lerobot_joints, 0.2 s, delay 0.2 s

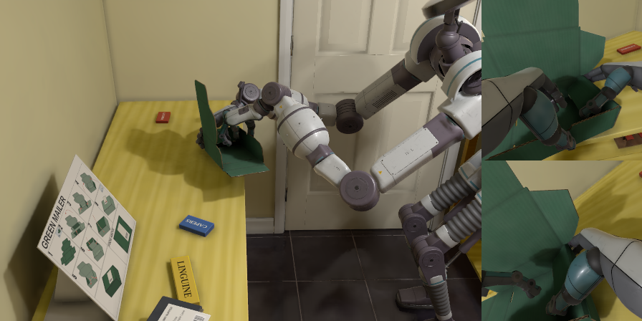R joints 65 18 -10 78 69 -62 40, 907 -117 867, -1 95 -33, 97 -7 -25, 119, tips 19 -9 152, 33 136 151, 5 129 153. L joints 81 15 -48 97 16 -86 61, 849 -58 897, 15 -19 -97, -98 -15 -12, 59, tips 19 1 153, 30 -78 155, 6 -78 155. Torso joints 390. Base. Camera 835 1729 1902, 0 -85 -52, -100 1 -1
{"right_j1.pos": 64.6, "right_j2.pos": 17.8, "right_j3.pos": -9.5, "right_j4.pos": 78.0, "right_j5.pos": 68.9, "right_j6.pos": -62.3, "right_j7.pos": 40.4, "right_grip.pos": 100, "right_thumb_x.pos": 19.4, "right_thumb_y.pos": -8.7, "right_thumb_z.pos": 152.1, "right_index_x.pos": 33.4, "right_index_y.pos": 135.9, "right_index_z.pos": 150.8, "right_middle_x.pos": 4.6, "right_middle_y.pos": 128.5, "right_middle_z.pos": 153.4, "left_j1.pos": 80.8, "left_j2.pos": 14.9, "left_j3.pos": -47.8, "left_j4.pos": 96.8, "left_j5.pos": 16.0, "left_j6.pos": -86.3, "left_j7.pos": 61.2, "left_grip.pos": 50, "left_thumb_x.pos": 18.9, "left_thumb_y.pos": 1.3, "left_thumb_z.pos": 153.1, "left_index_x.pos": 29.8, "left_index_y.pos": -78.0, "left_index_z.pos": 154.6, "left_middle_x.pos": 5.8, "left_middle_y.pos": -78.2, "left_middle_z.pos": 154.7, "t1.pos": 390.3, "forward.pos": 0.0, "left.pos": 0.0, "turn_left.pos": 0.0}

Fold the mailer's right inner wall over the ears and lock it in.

{"right_j1.pos": 63.5, "right_j2.pos": 17.4, "right_j3.pos": -9.9, "right_j4.pos": 80.1, "right_j5.pos": 69.0, "right_j6.pos": -62.4, "right_j7.pos": 40.6, "right_grip.pos": 85, "right_thumb_x.pos": 21.0, "right_thumb_y.pos": -10.6, "right_thumb_z.pos": 152.6, "right_index_x.pos": 32.4, "right_index_y.pos": 109.9, "right_index_z.pos": 157.8, "right_middle_x.pos": 5.8, "right_middle_y.pos": 89.8, "right_middle_z.pos": 152.0, "left_j1.pos": 78.6, "left_j2.pos": 15.2, "left_j3.pos": -48.4, "left_j4.pos": 97.3, "left_j5.pos": 11.9, "left_j6.pos": -85.5, "left_j7.pos": 64.1, "left_grip.pos": 0, "left_thumb_x.pos": 46.5, "left_thumb_y.pos": -68.7, "left_thumb_z.pos": 138.4, "left_index_x.pos": 29.8, "left_index_y.pos": -78.2, "left_index_z.pos": 154.7, "left_middle_x.pos": 5.9, "left_middle_y.pos": -77.7, "left_middle_z.pos": 154.5, "t1.pos": 390.4, "forward.pos": 0.0, "left.pos": 0.0, "turn_left.pos": 0.0}
